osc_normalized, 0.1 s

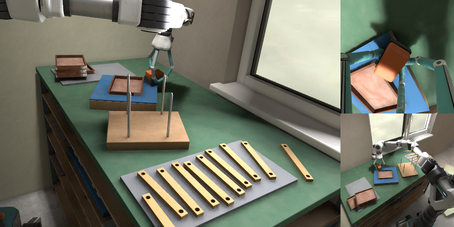R 384 -666 858, 5 10 -99, -90 -42 -9, 38, tips 0 -39 198, 6 17 194, -5 17 194. Base. Camera -808 -497 1290, 88 -18 -44, -16 -98 8

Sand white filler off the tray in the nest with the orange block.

[0.050, -0.053, 0.009, 0.000, 0.000, 0.000, 0.74, 0.000, 0.000, 0.000, 0.000, 0.000, 0.000, 0.000, 0.000, 0.000, 0.000, 0.000, 0.000]
